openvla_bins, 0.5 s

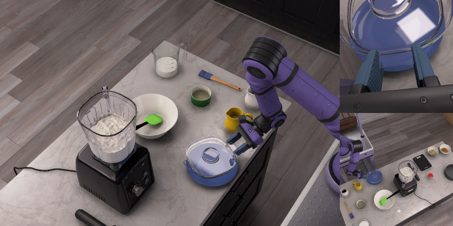R 248 129 1836, -76 63 17, -44 -69 57, 43. Camera 1574, -1 -64 -77

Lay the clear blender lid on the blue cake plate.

135 144 146 128 128 128 91
